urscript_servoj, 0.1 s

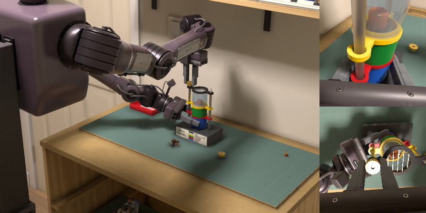R joints 65 -13 8 32 -63 -104 -115, 657 -57 218, 0 0 -100, 8 -100 0, 23. L joints 60 6 -110 36 16 31 -102, 656 -101 78, 36 -88 -31, -93 -37 0, 54. Torso joints 866. Base. Camera -756 -1175 910, 68 61 -40, 67 -74 0
servoj([1.1300, -0.2198, 0.1399, 0.5562, -1.0985, -1.8187, -1.9987]) # right
rq_move(201) # right
servoj([1.0416, 0.1065, -1.9243, 0.6277, 0.2817, 0.5365, -1.7845]) # left
rq_move(129) # left
set_torso([0.866])
set_base([0.000, 0.000, 0.0000])

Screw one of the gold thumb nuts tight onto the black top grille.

servoj([1.0612, -0.2395, 0.1276, 0.6781, -0.9383, -1.8533, -1.6941]) # right
rq_move(221) # right
servoj([1.0396, 0.1046, -1.9229, 0.6236, 0.2815, 0.5390, -1.7838]) # left
rq_move(152) # left
